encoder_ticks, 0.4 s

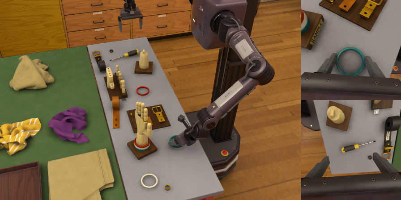R joints 136 58 -137 116 -75 17 51, 424 -300 223, 0 0 -100, 100 1 0, 110. L joints 89 91 -131 91 -30 33 -149, 373 431 19, 27 -55 -79, -90 -44 0, 72. Torso joints 739. Camera 809 1482 1295, -20 -71 -67, -96 27 1
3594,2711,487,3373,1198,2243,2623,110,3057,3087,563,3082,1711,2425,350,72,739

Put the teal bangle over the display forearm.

3595,2712,487,3374,1197,2242,2623,110,3081,3134,616,3128,1622,2403,330,66,739
